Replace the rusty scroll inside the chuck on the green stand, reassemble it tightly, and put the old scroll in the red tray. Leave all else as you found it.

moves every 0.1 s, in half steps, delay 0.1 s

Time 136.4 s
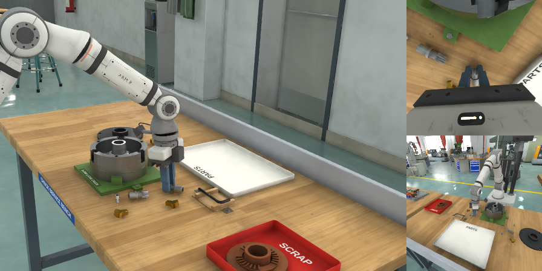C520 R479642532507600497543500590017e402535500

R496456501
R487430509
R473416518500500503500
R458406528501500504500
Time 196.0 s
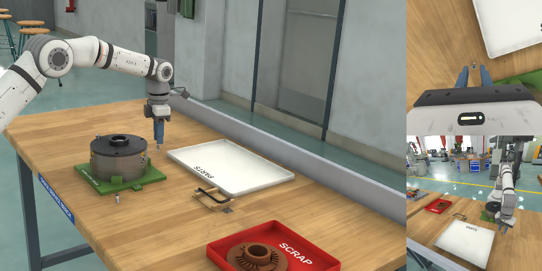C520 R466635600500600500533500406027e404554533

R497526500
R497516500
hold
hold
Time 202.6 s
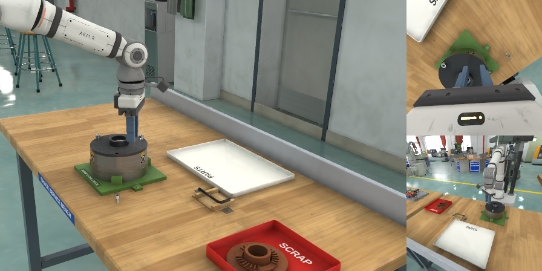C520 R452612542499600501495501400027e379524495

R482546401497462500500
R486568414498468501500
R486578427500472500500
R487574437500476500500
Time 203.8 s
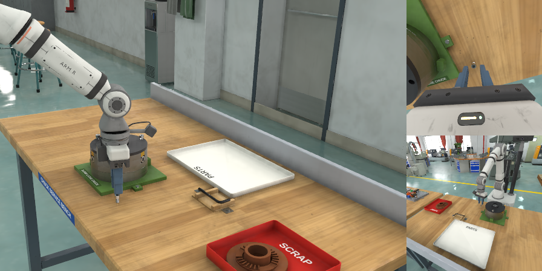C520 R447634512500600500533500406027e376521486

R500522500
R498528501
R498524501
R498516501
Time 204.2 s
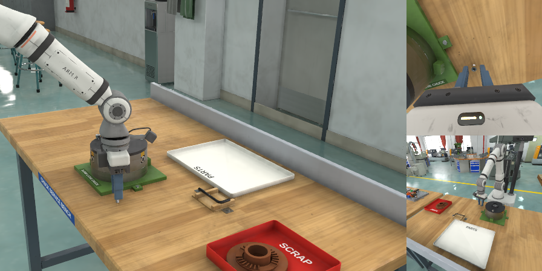C520 R447638512500600500533500406027e378522487

R500506500
hold
R500498500500500500473
hold
R500500500
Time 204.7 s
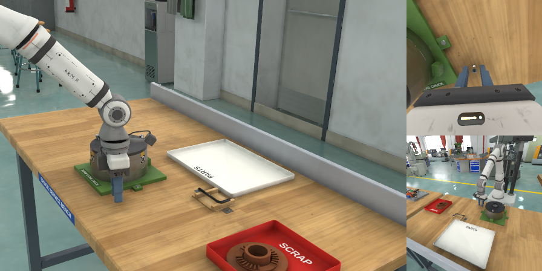C520 R447640512500600500533500406027e379522487

hold
hold
hold
hold
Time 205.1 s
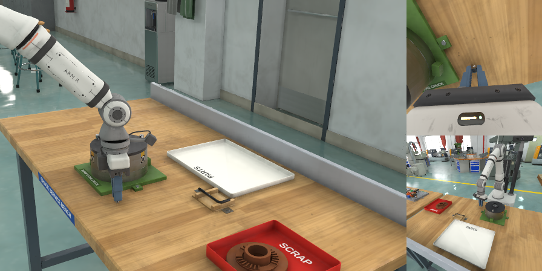C520 R447640512500600500533500406012e379522487

hold
R500480500
R500460503
R496436517
R495422534
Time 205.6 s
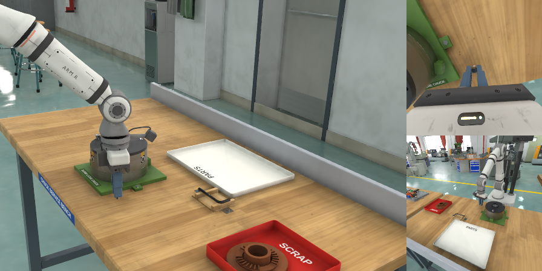C520 R447636513500600500533500406012e377522487

R491414553
R489416566
R487428573
R487446573501500502500
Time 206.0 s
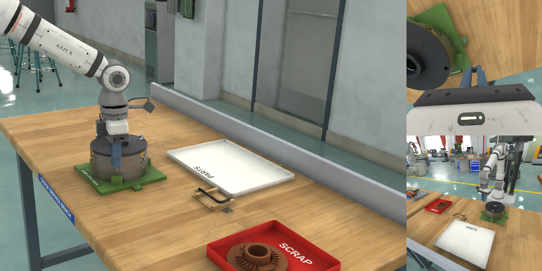C520 R445619523500600500533500406012e370520486

R490472562
R493494546
R495502525
hold
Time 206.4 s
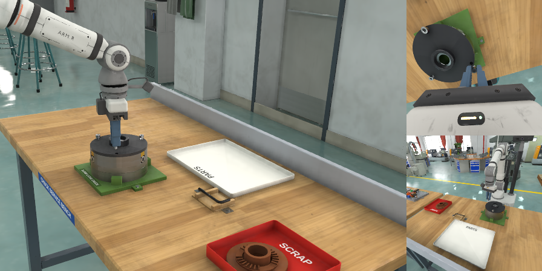C520 R443612535499600500533500406012e370520489

R500500500
hold
hold
hold
R503508500
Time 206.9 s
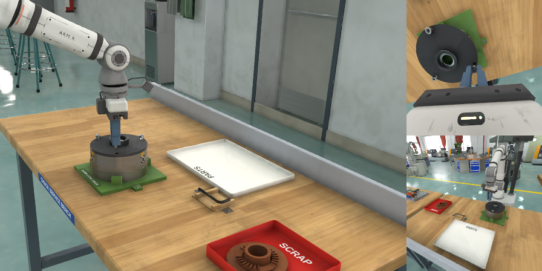C520 R443612537499600500533500406012e370520489

R503514500
R503518500
R500514500
R500514500
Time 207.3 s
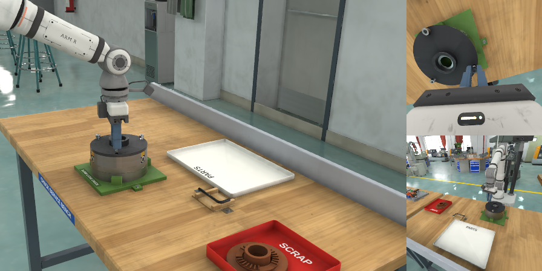C520 R443615537499600500533500406012e371521490

R500512500
hold
hold
hold
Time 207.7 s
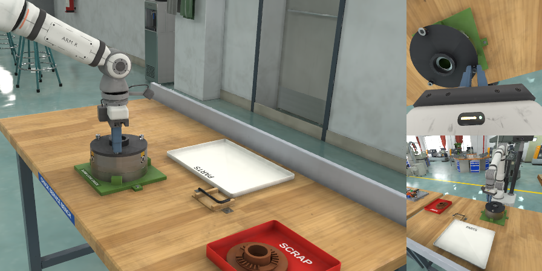C520 R443617537499600500533500406012e372521490

R500502500
R500506500
R499508498
R499506498
R500504500
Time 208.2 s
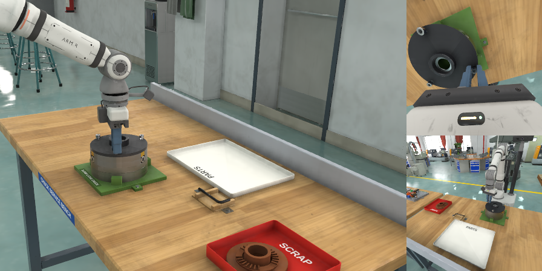C520 R443618537499600500533500406012e372521490

R500502500500506500500
R500502500500538500500
R500502500500574500500
R500502500500594500500
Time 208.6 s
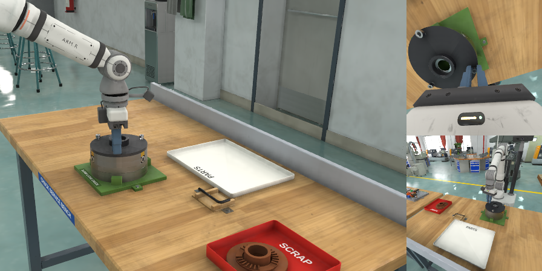C520 R443618537499600500524500403012e372521490

R500502500500592500500
R498498501500560500500
R498494501
R498492501
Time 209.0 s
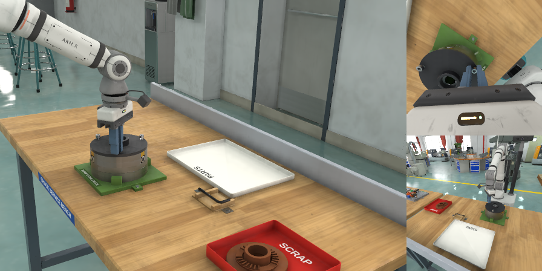C520 R443618536499600500467500406012e372521490

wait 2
R498496501
R500498500500500500510
R500500500
hold
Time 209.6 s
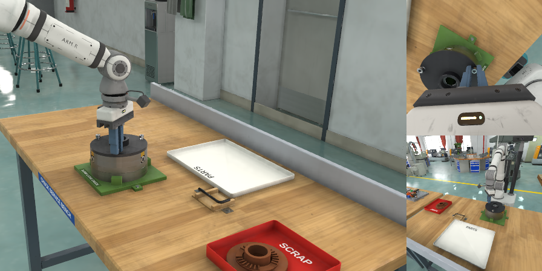C520 R443618536499600500465500406012e372521490

hold
R501496502
R503482500
R510470494
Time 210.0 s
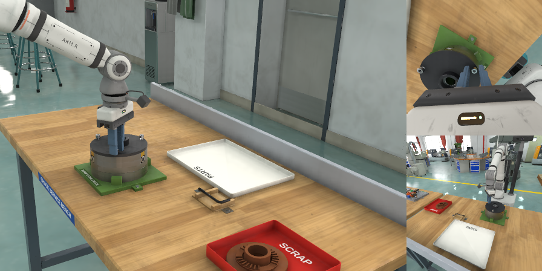C520 R443618536499600500465500406022e372521490

R535480480
R563502469
R569530466
R559548470
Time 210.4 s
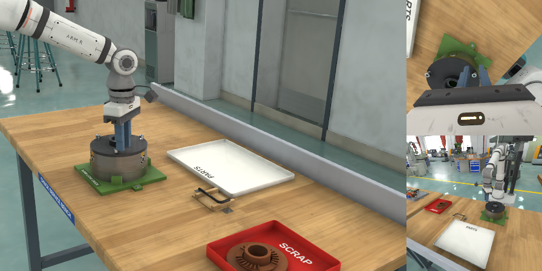C520 R450615533499600500465500406022e375522490

R543548479
R529536485
R515518492
hold
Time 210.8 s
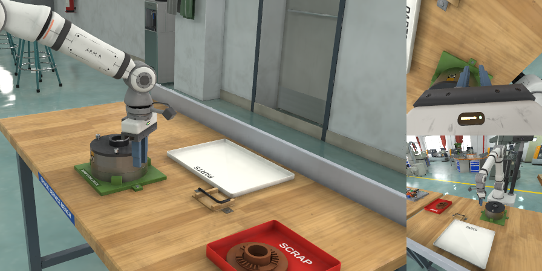C520 R460624528499600500465500406022e385525492

hold
hold
R516500491504508507500
R538500483508516515500
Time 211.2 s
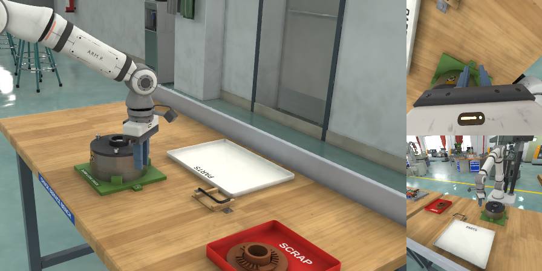C520 R461624528499600500465500406022e385525493

R566502472512524526500
R583504464519528534500
R596508458523534538500
R602512459526536539500
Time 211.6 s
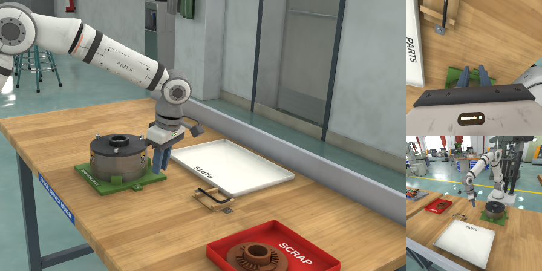C520 R475625522480597513448500414022e400532492

R603516460529536536500
R605522462532536533500
R600524463532534530500
R593526467531532526500
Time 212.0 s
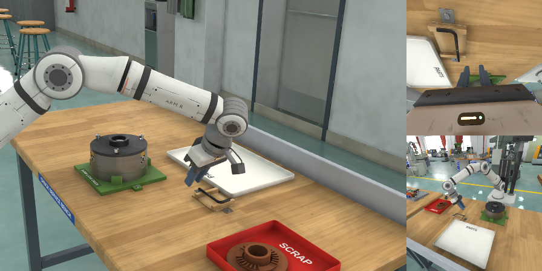C520 R497628514462584539428500431022e427552484

R573522474524524519500
R549516483519518513500
R524506495
R509502498
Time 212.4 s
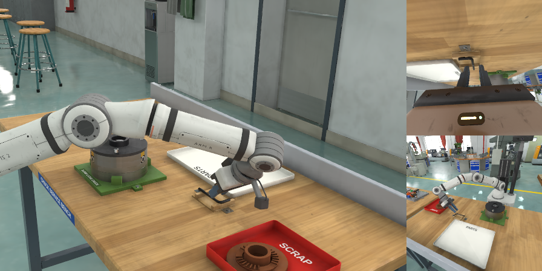C520 R511632509460571558418500443022e442575476

R501498502500500500500
hold
hold
R495508507
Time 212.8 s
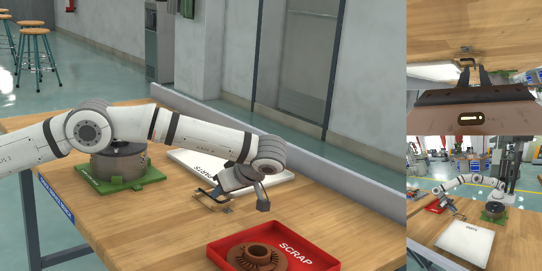C520 R512632509460571558418500443022e443577475

R491518514
R487522519
R487522519
R487520519
